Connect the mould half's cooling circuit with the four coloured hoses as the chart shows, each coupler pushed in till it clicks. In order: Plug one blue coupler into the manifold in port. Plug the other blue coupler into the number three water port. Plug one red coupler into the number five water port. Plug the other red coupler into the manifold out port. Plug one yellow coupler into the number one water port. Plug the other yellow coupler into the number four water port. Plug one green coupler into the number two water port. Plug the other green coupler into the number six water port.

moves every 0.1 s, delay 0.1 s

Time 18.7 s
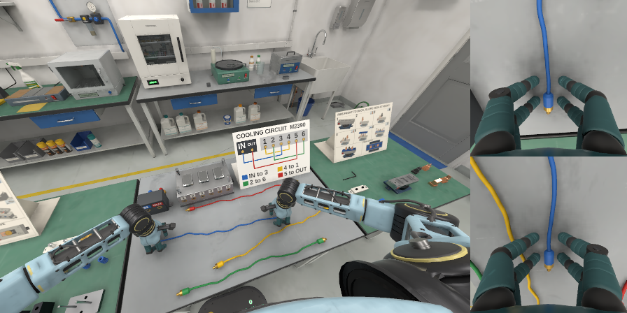C546 R549674323500600500479500598027t519479631i519522631m481522631r481478631e605589280 L424673299500600500519500402027t519522631i519478631m481479631r481522631e389589237

R500500499t500505500i500495500m500495500r500505500 Lt500494500i500505500m500505500r500495500
hold
Rt500505500i500495500m500495500r500505500 Li500505500m500505500r500495500
Rt500506500i500495500m500495500r500505500 L500501499t500494500i500505500m500506500r500495500
Rt500505500i500495500m500495500r500505500 Lt500494500i500505500m500505500r500495500
Rt500505500i500495500m500495500r500505500 Lt500494500i500505500m500506500r500495500
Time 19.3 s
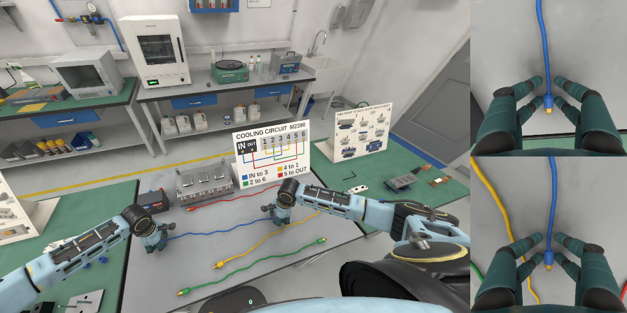C546 R549674323500600500479500598014t519485631i519516631m481516631r481484631e605589280 L425673299500600500518500402014t519515631i519484631m481485631r481516631e389589237

Rt500506500i500495500m500499500r500501500 Lt500494500i500505500m500501500r500499500
Rt500505500i500495500 Lt500494500i500505500
Rt500506500i500495500m500500499r500500499 Lt500494500i500505500m500500499r500500499
R500500499t500506500i500494500 Lt500494499i500506499
Rt500507499i500493499 Lt500493499i500507499
